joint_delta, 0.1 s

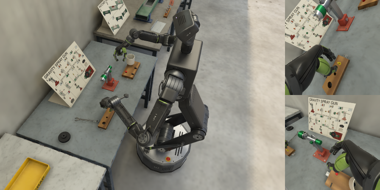R joints 32 44 -27 106 67 -70 38, 489 -161 951, -18 54 -82, 98 15 -12, 36, tips 15 21 124, 24 72 125, 6 72 125, -10 40 66, -22 39 59. L joints 12 48 -27 113 49 -59 -1, 431 221 832, 1 0 -100, -81 59 -1, 22, tips 15 -28 124, 24 -65 125, 6 -65 126, -10 -40 66, -22 -39 59. Torso joints 455. Base. Camera 19 1005 2042, 14 -62 -77, -95 -29 6

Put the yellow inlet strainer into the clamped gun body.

R494522495533481516445499t500500500i500499500m500499500r500500499l500500500 L500500500500500500500501t500500500i500500500m500500500r500500501l500500500
